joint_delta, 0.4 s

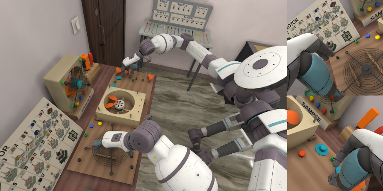R joints 116 78 -70 113 68 -67 37, 738 -441 931, 5 -1 -100, 100 -1 5, 8, tips 21 38 153, 23 78 155, 9 54 93. L joints 133 45 -79 94 77 -72 30, 863 164 1018, 0 0 -100, -94 34 0, 119, tips 22 14 152, 30 -130 154, 6 -130 154. Torso joints 270. Base. Camera 860 443 1697, -20 -64 -74, -98 17 11

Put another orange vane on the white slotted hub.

R498537469527411454675500t500501500i500500500m500500500 L499499499499499501500500 T501
